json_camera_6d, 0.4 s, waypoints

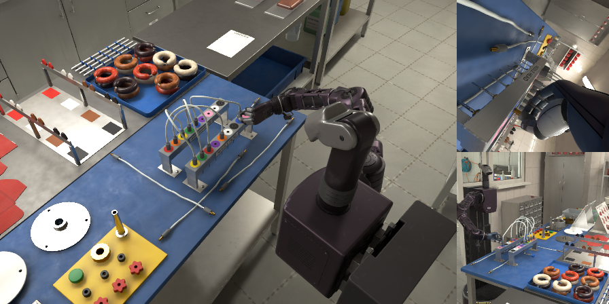R 48 -132 1423, -84 -14 52, -46 67 -57, 9, tips 14 28 104, 21 50 105, 6 50 104, -9 36 47, -18 35 43. Base. Camera 1077, 0 -68 -73
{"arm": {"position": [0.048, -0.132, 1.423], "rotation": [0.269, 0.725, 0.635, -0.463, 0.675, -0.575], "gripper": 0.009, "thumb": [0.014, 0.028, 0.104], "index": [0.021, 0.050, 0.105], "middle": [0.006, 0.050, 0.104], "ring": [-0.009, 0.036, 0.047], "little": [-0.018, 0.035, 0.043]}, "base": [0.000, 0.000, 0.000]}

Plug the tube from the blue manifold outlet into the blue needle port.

{"arm": {"position": [0.048, -0.125, 1.432], "rotation": [0.270, 0.724, 0.634, -0.463, 0.675, -0.574], "gripper": 0.000, "thumb": [0.018, 0.063, 0.085], "index": [0.016, 0.032, 0.097], "middle": [0.004, 0.033, 0.095], "ring": [-0.009, 0.035, 0.047], "little": [-0.018, 0.035, 0.043]}, "base": [0.000, 0.000, 0.000]}
